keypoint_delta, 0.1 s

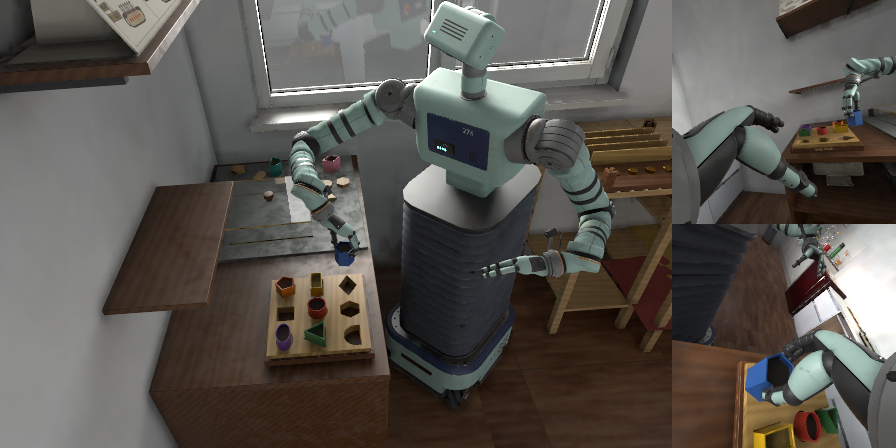R -25 873 964, 0 100 1, 81 0 -58, 42, tips 13 11 105, 20 65 105, 6 65 105. L 343 842 824, -73 62 30, 67 53 52, 81, tips 13 10 103, 18 -89 104, 3 -90 105. Base. Camera 1005, -4 63 78, 100 6 0

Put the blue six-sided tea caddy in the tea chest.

R504498440516499496480499500t501526494i499487498m499487497 L500500500
